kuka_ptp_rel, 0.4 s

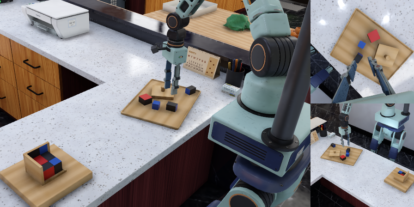R joints 34 45 19 107 -25 32 -67, 476 -159 106, 0 0 -100, 93 -37 0, 44. Torso joints 411. Base. Camera -278 881 793, 53 -67 -52, -75 -65 7

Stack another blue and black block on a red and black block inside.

PTP_REL {A1 11.10, A2 5.84, A3 3.37, A4 -10.27, A5 -3.15, A6 6.06, A7 -19.71}
